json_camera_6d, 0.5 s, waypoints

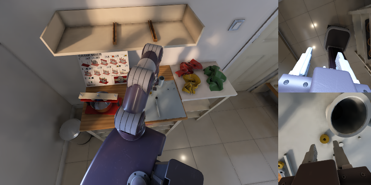R 101 -28 984, -1 54 84, 95 -26 17, 42. L -393 465 422, 0 53 85, 40 -78 48, 60. Base. Head -67 58. Camera 897, 0 -53 -85
{"right": {"position": [0.101, -0.028, 0.984], "rotation": [-0.307, -0.804, 0.508, 0.952, -0.255, 0.172], "gripper": 0.042}, "left": {"position": [-0.393, 0.465, 0.422], "rotation": [-0.917, -0.338, 0.212, 0.399, -0.779, 0.483], "gripper": 0.060}, "base": [0.000, 0.000, 0.000], "head": [-1.161, 1.013]}

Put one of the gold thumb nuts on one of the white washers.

{"right": {"position": [0.101, 0.000, 1.030], "rotation": [-0.306, -0.808, 0.504, 0.952, -0.258, 0.163], "gripper": 0.042}, "left": {"position": [-0.393, 0.465, 0.422], "rotation": [-0.917, -0.337, 0.213, 0.399, -0.779, 0.484], "gripper": 0.060}, "base": [0.000, 0.000, 0.000], "head": [-1.159, 1.012]}
